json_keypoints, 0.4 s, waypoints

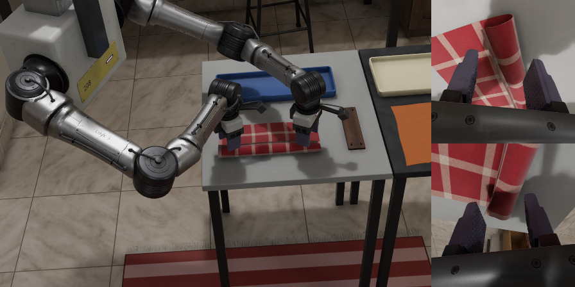R 443 55 58, 0 -1 -100, 75 -66 1, 47. L 649 145 57, 1 -1 -100, -7 -100 1, 54. Base. Camera 1024 -1150 1359, -33 63 -70, 92 39 -8
{"right": {"points": [442.8, 56.8, 178.1, 418.2, 77.6, 57.8, 468.6, 33.3, 58.5]}, "left": {"points": [647.9, 146.8, 177.2, 646.1, 108.1, 57.7, 651.7, 182.1, 56.8]}, "base": [0.0, 0.0, 0.000]}

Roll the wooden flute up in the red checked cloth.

{"right": {"points": [460.4, 57.6, 175.5, 417.4, 59.3, 54.9, 506.0, 49.3, 56.1]}, "left": {"points": [632.1, 131.6, 175.0, 603.7, 93.5, 55.9, 663.0, 161.5, 54.2]}, "base": [-0.1, 0.1, 0.000]}
